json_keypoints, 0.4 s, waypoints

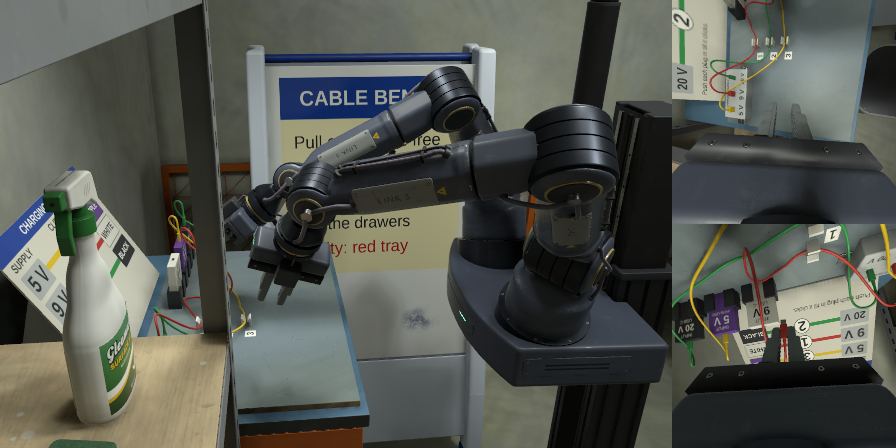R 677 3 145, 79 2 -61, 5 99 9, 9. L 534 225 170, 31 -38 -87, -95 -6 -31, 20. Base. Camera 476 1046 630, -5 -92 -38, -100 5 0
{"right": {"points": [582.6, 1.2, 219.0, 676.7, -11.2, 144.0, 678.1, 17.8, 146.6]}, "left": {"points": [497.0, 270.0, 275.1, 515.4, 223.4, 164.2, 553.3, 225.8, 176.7]}, "base": [0.0, 0.0, 0.000]}

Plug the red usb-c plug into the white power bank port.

{"right": {"points": [616.8, -4.4, 200.1, 723.9, -7.9, 145.1, 722.7, 12.3, 145.2]}, "left": {"points": [497.2, 269.7, 275.0, 515.4, 223.0, 164.2, 553.4, 225.4, 176.6]}, "base": [0.2, 0.0, 0.000]}
